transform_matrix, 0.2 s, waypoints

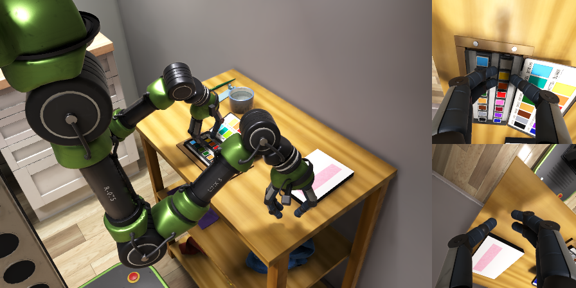R 424 -378 62, 0 0 -100, -65 76 0, 25, tips 0 -21 145, 12 21 147, -12 20 147. L 467 -4 26, 0 0 -100, 100 1 0, 20, tips 0 18 144, 12 -19 146, -12 -19 146. Base. Camera -32 -770 771, 43 63 -65, 79 -61 -6
right matrix: -0.761 -0.649 -0.002 0.424 -0.649 0.761 0.002 -0.378 0.000 0.003 -1.000 0.062; gripper: 0.025; thumb: 0.000 -0.021 0.145; index: 0.012 0.021 0.147; middle: -0.012 0.020 0.147
left matrix: -0.011 1.000 0.002 0.467 1.000 0.011 -0.001 -0.004 -0.001 0.002 -1.000 0.026; gripper: 0.020; thumb: 0.000 0.018 0.144; index: 0.012 -0.019 0.146; middle: -0.012 -0.019 0.146
base: 0.000 0.000 0.000

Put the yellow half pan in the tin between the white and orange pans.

right matrix: -0.761 -0.649 -0.002 0.424 -0.649 0.761 0.001 -0.378 0.001 0.002 -1.000 0.062; thumb: 0.000 -0.022 0.145; index: 0.012 0.020 0.147; middle: -0.012 0.021 0.147
left matrix: -0.011 1.000 0.002 0.470 1.000 0.011 -0.001 -0.004 -0.001 0.002 -1.000 0.028; gripper: 0.022; thumb: 0.000 0.020 0.145
